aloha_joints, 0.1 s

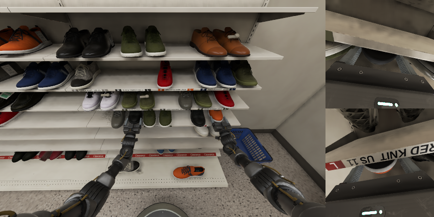R joints 27 29 -39 50 25 11 49, 731 -445 732, 100 -4 0, 4 100 0, 96. L joints 19 6 -25 65 23 5 16, 715 225 731, 100 2 0, -2 100 -1, 96. Torso joints 672. Base. Head 0 42. Camera 134 0 1374, 74 0 -67, 0 -100 0
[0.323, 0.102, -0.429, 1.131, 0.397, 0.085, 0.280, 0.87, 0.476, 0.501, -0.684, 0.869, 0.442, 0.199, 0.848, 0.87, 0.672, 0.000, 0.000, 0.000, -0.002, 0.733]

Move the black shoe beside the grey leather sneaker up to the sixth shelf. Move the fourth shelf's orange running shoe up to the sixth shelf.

[0.268, 0.117, -0.434, 1.218, 0.410, 0.060, 0.263, 0.79, 0.406, 0.545, -0.678, 0.989, 0.465, 0.154, 0.841, 0.78, 0.671, 0.000, 0.000, 0.000, 0.000, 0.733]
